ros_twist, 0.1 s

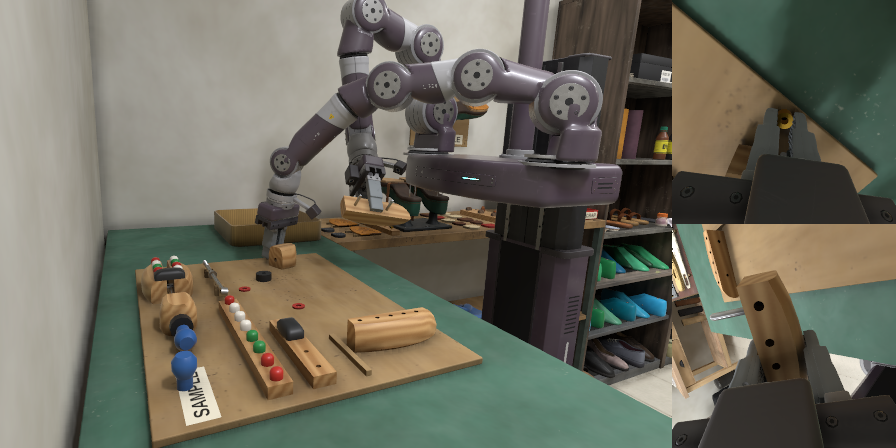R 307 -52 145, 21 67 -71, 0 -73 -69, 38. L 474 -225 27, 11 -18 -98, -87 -50 0, 14. Base. Camera 778 733 298, -43 -88 -19, -90 44 3

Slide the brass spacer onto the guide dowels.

right_twist: {linear: {x: 0.000, y: 0.000, z: 0.000}, angular: {x: 0.00, y: 0.00, z: 0.00}}
right_gripper: {position: 0.029}
left_twist: {linear: {x: -0.003, y: 0.008, z: 0.056}, angular: {x: -0.04, y: -0.02, z: 0.04}}
left_gripper: {position: 0.000}
cmd_vel: {linear: {x: 0.000, y: 0.000}, angular: {z: 0.00}}
